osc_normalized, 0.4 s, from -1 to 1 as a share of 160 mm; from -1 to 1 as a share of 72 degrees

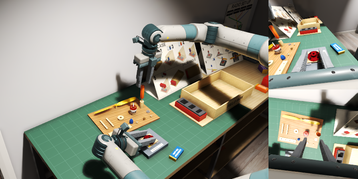R 642 -325 188, 10 -7 -99, -55 -84 0, 52. L 547 -113 54, -47 -80 -37, -86 51 0, 45. Base. Camera 392 681 835, 23 -80 -56, -95 -31 5

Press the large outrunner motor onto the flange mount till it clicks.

[0.124, 0.106, -0.065, -0.054, -0.133, 0.169, 0.19, 0.000, 0.000, 0.000, 0.000, 0.000, 0.000, 0.30, 0.000, 0.000, 0.000]
